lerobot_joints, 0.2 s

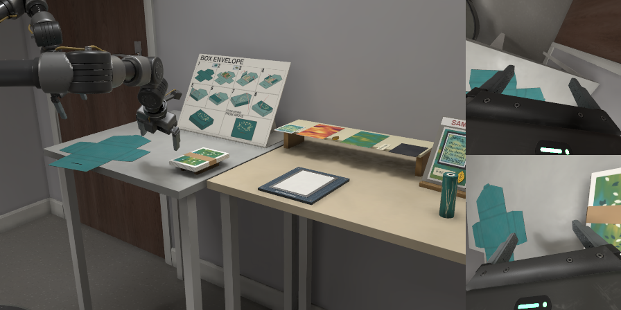R joints 89 28 -99 79 -48 12 -72, 652 -114 82, 19 52 -83, 64 -71 -30, 110. L joints 118 31 -127 133 -75 -11 135, 460 313 121, 26 26 -93, 72 58 37, 110. Torso joints 682. Base. Camera 222 -1683 576, 37 87 -33, 91 -40 -3
{"right_j1.pos": 89.5, "right_j2.pos": 28.3, "right_j3.pos": -99.3, "right_j4.pos": 79.3, "right_j5.pos": -48.3, "right_j6.pos": 11.6, "right_j7.pos": -72.4, "right_grip.pos": 100, "left_j1.pos": 117.7, "left_j2.pos": 31.4, "left_j3.pos": -127.2, "left_j4.pos": 132.7, "left_j5.pos": -75.4, "left_j6.pos": -10.8, "left_j7.pos": 134.8, "left_grip.pos": 100, "t1.pos": 682.1, "forward.pos": 0.0, "left.pos": 0.0, "turn_left.pos": 0.0}

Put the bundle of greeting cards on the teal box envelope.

{"right_j1.pos": 95.0, "right_j2.pos": 25.9, "right_j3.pos": -108.5, "right_j4.pos": 73.1, "right_j5.pos": -48.3, "right_j6.pos": 10.3, "right_j7.pos": -69.0, "right_grip.pos": 100, "left_j1.pos": 118.0, "left_j2.pos": 31.6, "left_j3.pos": -127.1, "left_j4.pos": 132.7, "left_j5.pos": -75.5, "left_j6.pos": -10.5, "left_j7.pos": 134.6, "left_grip.pos": 100, "t1.pos": 679.9, "forward.pos": 0.0, "left.pos": 0.0, "turn_left.pos": 0.0}
